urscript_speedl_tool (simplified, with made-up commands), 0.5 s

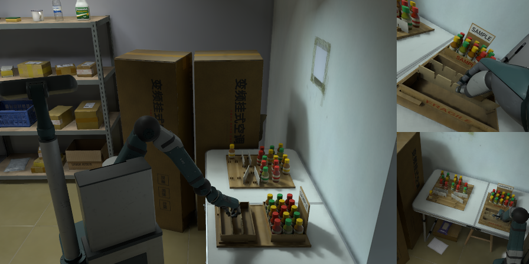R 130 997 1301, 7 96 27, 100 -5 -8, 0, tips 14 41 124, 20 53 126, 4 54 125. Base. Camera 1063, -1 41 91, 100 2 0

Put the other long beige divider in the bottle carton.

speedl(in_tool([-0.007, -0.002, 0.021, 0.00, -0.01, 0.00]), a=5)
rq_move(255)
set_thumb([-0.003, -0.023, 0.009])
set_index([0.000, 0.017, 0.007])
set_middle([0.000, 0.005, 0.003])
set_base([0.000, 0.000, 0.000])
